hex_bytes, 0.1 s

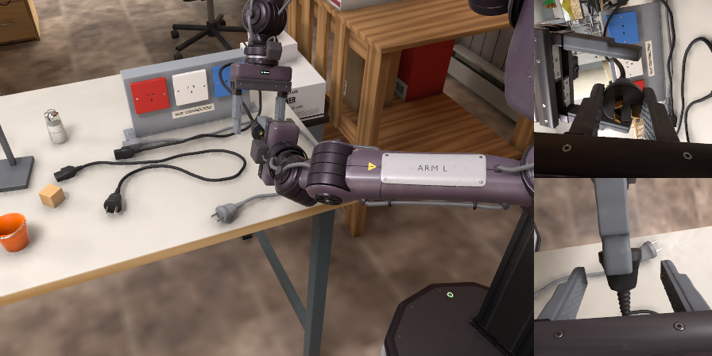R -24 559 808, -7 86 -50, -94 -23 -26, 72. L -15 554 788, -30 20 93, -16 95 -26, 36. Camera 744, -1 65 76, 100 1 0

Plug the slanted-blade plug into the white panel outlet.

7FA8017F780C80080FB4B800800800800800800C39
